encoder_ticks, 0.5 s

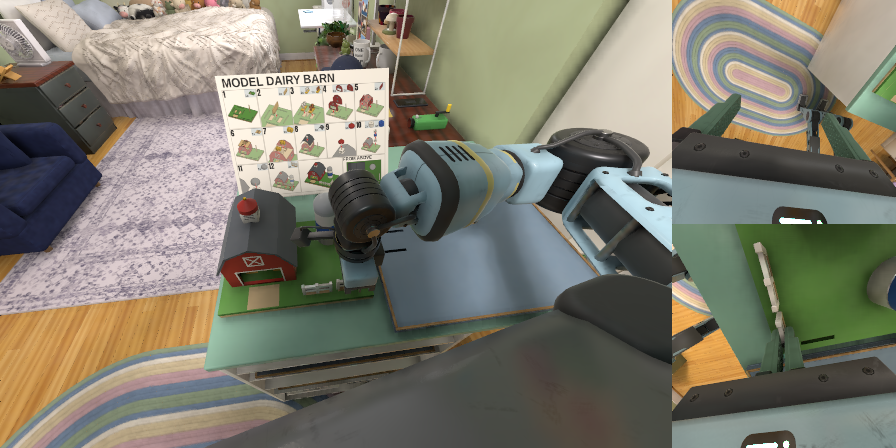R joints 111 36 -91 124 -99 89 9, 393 -118 48, 0 1 -100, 98 -19 0, 5. L joints 150 78 -106 119 103 -100 41, 403 397 205, 0 0 -100, 0 -100 0, 110. Torso joints 378. Base. Head -18 50. Camera 198 -24 476, 61 -20 -77, -31 -95 0
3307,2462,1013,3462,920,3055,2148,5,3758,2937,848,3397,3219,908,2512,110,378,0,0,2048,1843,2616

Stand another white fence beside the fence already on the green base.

3300,2461,1009,3459,911,3051,2151,0,3759,2937,848,3397,3219,908,2512,110,378,0,0,2048,1843,2616
